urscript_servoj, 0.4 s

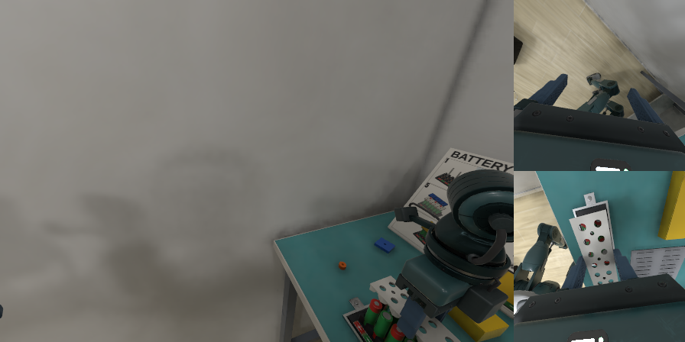R joints 134 45 -126 127 -66 72 35, 347 -177 119, 0 0 -100, 54 -84 0, 49. L joints 82 135 -66 135 -73 99 -118, 141 469 140, 0 0 -100, 87 -50 0, 110. Torso joints 285. Base. Head 14 25. Camera 119 22 446, 88 22 -42, 24 -97 0
servoj([2.3379, 0.7887, -2.1919, 2.2091, -1.1539, 1.2617, 0.6190]) # right
rq_move(140) # right
servoj([1.4398, 2.3595, -1.1534, 2.3536, -1.2738, 1.7348, -2.0568]) # left
rq_move(0) # left
set_torso([0.285])
set_base([0.000, 0.000, 0.0000])
set_head([0.2445, 0.4328])

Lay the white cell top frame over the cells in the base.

servoj([2.3167, 0.7860, -2.2034, 2.2157, -1.1812, 1.2414, 0.6296]) # right
rq_move(163) # right
